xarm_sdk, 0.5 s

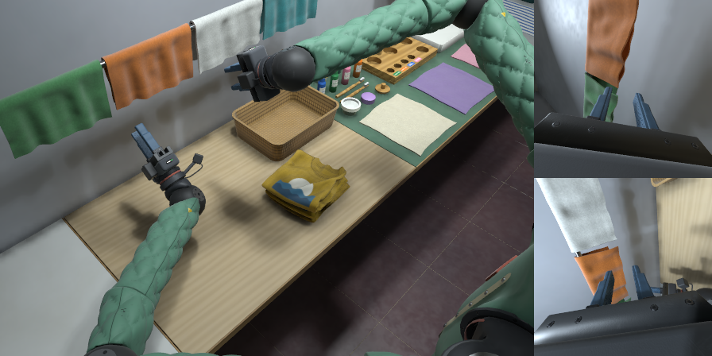R 840 13 425, 87 1 -50, -50 0 -87, 33. L 966 218 301, 82 0 58, 58 0 -82, 39. Base. Camera 144 620 1027, 48 -51 -71, -71 -70 2
right.set_servo_cartesian([839.5, 13.1, 425.0, -120.0, 0.0, -89.5])
right.set_gripper_position(253)
left.set_servo_cartesian([965.9, 217.5, 300.8, -54.7, 0.0, -90.0])
left.set_gripper_position(298)
base.move(0.0, 0.0, 0.0)

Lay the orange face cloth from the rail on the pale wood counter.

right.set_servo_cartesian([839.6, 13.1, 424.8, -120.0, 0.0, -89.5])
left.set_servo_cartesian([1007.2, 217.5, 292.5, -37.4, 0.1, -90.2])
base.move(0.1, 0.0, 0.0)
